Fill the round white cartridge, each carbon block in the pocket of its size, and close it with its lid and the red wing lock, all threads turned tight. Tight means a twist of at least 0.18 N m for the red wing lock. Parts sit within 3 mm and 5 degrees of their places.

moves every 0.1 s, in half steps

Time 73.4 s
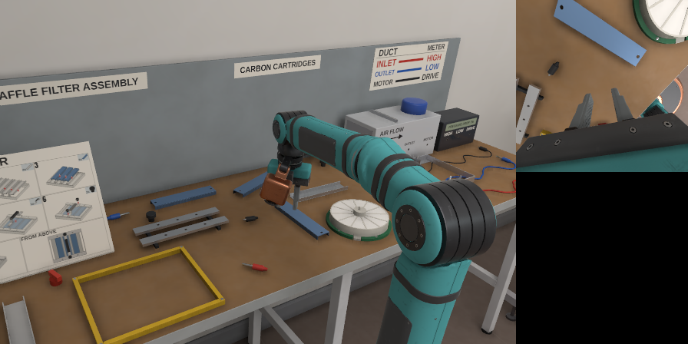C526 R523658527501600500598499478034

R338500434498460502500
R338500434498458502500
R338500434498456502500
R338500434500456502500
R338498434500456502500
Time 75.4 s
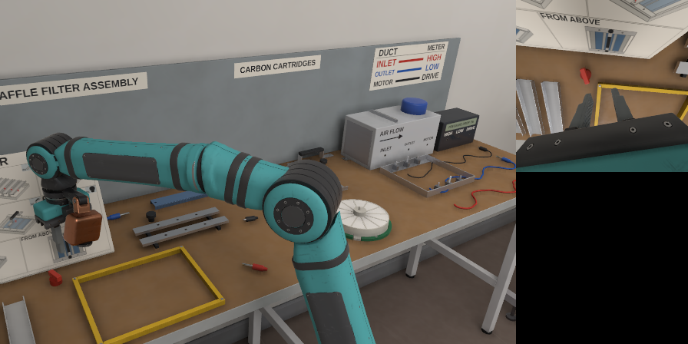C526 R393661474501600501562499578034

R419568468500480502500
R460562483498488502500
R488538496498494502500
hold
R502504500
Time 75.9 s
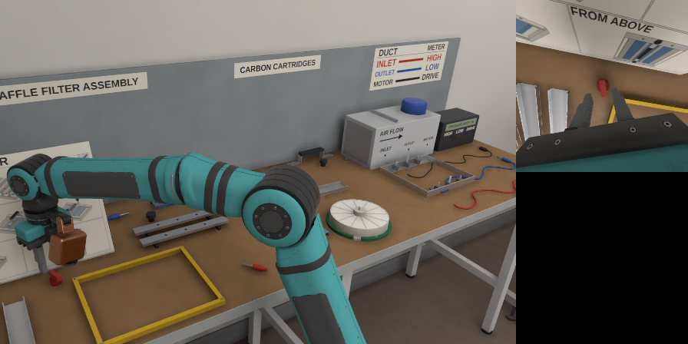C526 R385671471500600500556500583034

hold
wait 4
R504496502
hold
hold
R504520504500506500500
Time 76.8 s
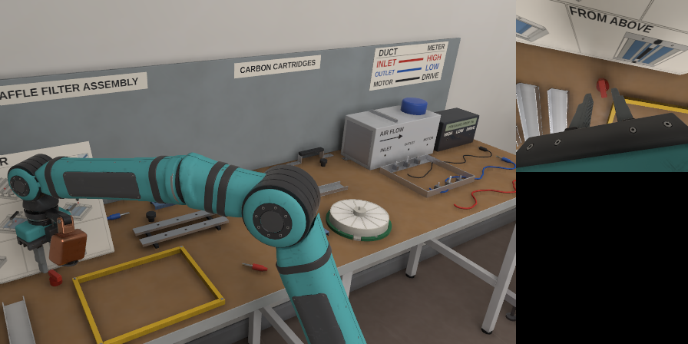C526 R385671471500600500556500583034

R504540506500512500500
R504550506
R504540504
R504522502
hold
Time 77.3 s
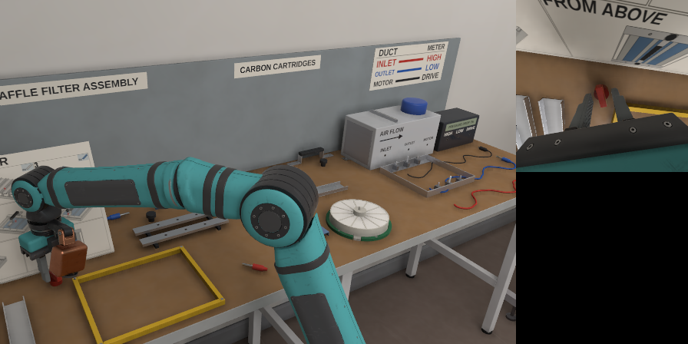C526 R385678472500600500560500580034

hold
R502498500500502500466
hold
hold
hold
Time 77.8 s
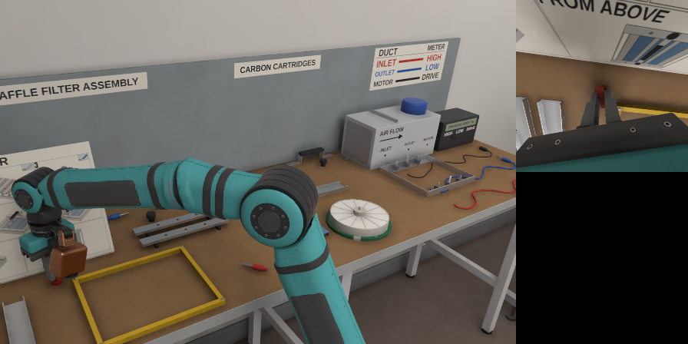C526 R385679472500600500561500579011

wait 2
R502482500
R504460500
R508422502500502502500
R520390508500506502500
R552382521500512502500
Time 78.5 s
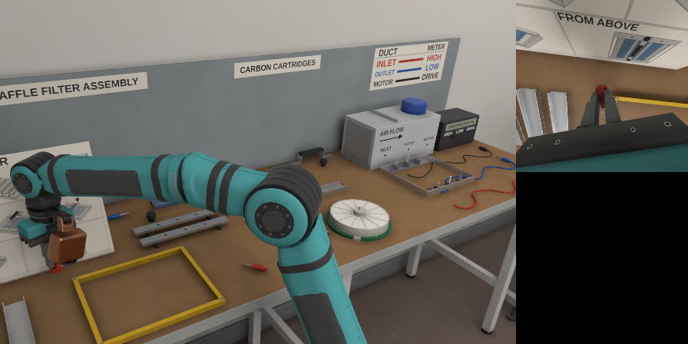C526 R386667473500600500562500578011

R589394536500518500500
R623430547500522500500
R643462555500524500500
R653486558500526500500
R655496560502528498500
